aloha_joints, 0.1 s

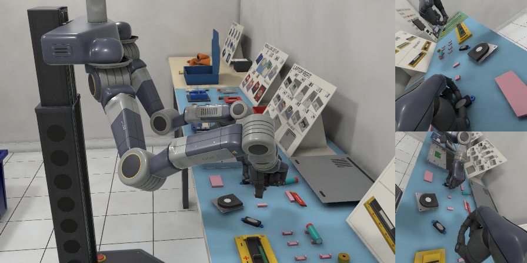R joints 67 62 -40 62 77 -107 -76, 459 -470 113, 1 0 -100, 50 87 1, 0, tips 18 40 106, 19 50 107, 7 45 63, -10 43 56, -22 42 51. L joints -38 45 10 56 25 -74 -51, 495 -194 1, 1 -8 -100, -17 98 -8, 7, tips 18 -31 106, 18 -62 108, 7 -44 69, -10 -40 61, -21 -39 56. Torso joints 529. Base. Camera 219 -1321 620, 9 93 -36, 100 -10 0
[-0.671, 0.786, 0.168, 0.981, 0.443, -1.283, -0.896, 0.07, 0.018, -0.031, 0.106, 0.018, -0.062, 0.108, 0.007, -0.044, 0.069, -0.010, -0.040, 0.061, -0.021, -0.039, 0.056, 1.169, 1.076, -0.692, 1.085, 1.339, -1.865, -1.329, 0.00, 0.018, 0.040, 0.106, 0.019, 0.050, 0.107, 0.007, 0.045, 0.063, -0.010, 0.043, 0.056, -0.022, 0.042, 0.051, 0.529, 0.000, 0.000, 0.000]

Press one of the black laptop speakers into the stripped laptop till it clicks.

[-0.671, 0.787, 0.168, 0.979, 0.443, -1.282, -0.895, 0.04, 0.018, -0.032, 0.105, 0.019, -0.059, 0.107, 0.007, -0.044, 0.067, -0.010, -0.041, 0.060, -0.021, -0.040, 0.055, 1.169, 1.076, -0.692, 1.084, 1.339, -1.865, -1.329, 0.00, 0.020, 0.056, 0.095, 0.023, 0.036, 0.097, 0.007, 0.045, 0.063, -0.010, 0.043, 0.056, -0.022, 0.042, 0.051, 0.529, 0.000, 0.000, 0.000]
